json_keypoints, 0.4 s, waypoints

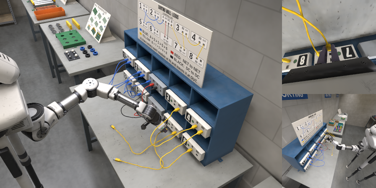R 914 -156 84, 50 -1 -86, 1 100 -1, 14. Base. Camera 279 -976 1173, 39 68 -62, 87 -50 0
{"arm": {"points": [853.4, -154.5, 187.5, 913.6, -172.7, 83.9, 913.8, -138.9, 83.6]}, "base": [0.0, 0.0, 0.000]}

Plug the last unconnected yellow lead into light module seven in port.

{"arm": {"points": [861.0, -158.7, 185.9, 923.0, -168.8, 83.2, 923.2, -148.8, 83.3]}}
